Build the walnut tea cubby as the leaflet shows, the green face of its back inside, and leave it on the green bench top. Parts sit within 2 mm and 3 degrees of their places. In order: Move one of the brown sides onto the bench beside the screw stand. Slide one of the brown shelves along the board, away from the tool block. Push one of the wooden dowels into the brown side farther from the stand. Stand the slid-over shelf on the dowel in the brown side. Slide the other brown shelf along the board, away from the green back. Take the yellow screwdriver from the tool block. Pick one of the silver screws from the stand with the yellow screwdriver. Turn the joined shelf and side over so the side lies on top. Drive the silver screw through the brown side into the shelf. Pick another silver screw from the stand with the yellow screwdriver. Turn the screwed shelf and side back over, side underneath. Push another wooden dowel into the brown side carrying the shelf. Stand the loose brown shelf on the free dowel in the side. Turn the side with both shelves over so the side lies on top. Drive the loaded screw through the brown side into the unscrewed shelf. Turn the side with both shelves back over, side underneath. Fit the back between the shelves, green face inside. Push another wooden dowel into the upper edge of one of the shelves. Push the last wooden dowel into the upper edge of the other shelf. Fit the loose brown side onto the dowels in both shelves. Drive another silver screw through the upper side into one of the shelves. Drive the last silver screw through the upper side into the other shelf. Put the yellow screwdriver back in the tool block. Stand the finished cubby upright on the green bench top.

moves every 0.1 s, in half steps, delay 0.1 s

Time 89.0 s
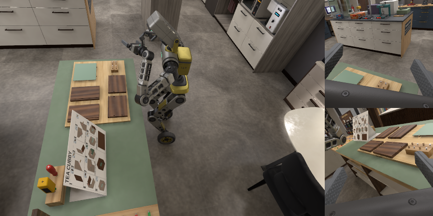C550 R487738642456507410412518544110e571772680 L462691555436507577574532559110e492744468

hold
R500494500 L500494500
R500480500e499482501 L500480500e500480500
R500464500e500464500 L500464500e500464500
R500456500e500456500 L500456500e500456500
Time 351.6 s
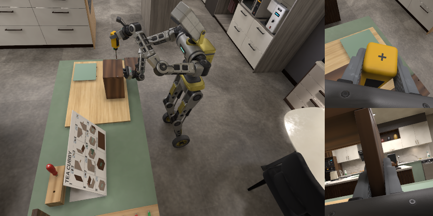C550 R434750549413453484482501598016e488730613 L435683552428556541549501587042e518693490

hold
hold
hold
hold
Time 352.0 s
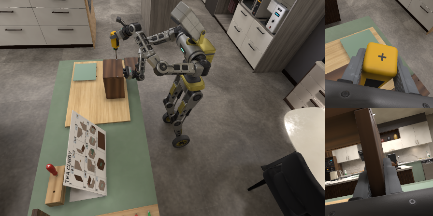C550 R434749549413453484482501598016e488730613 L435683552428556541549501587042e518693490

hold
hold
hold
hold
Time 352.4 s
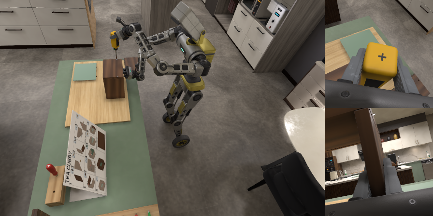C550 R434749549413453484482501598016e488730613 L435683552428556541549501587042e518693490

hold
hold
hold
hold
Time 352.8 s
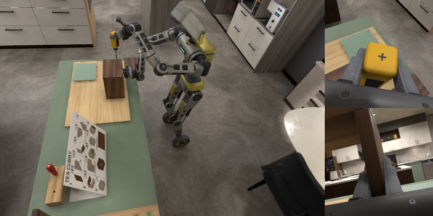C550 R434749549413453484482501598016e488730613 L434683552428556541549501587042e518693490

hold
L496522502
hold
L496524502
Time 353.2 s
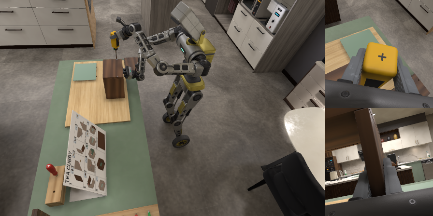C550 R434749549413453484482501598016e488730613 L434683552428556541550501587042e518693490

hold
hold
hold
hold
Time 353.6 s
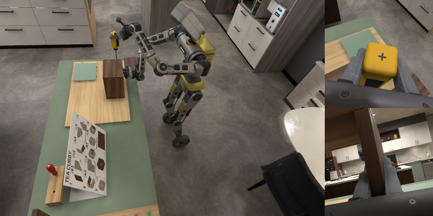C550 R434749549413453485482501598016e488730613 L435683552427556541549501587042e518694490

hold
hold
hold
hold
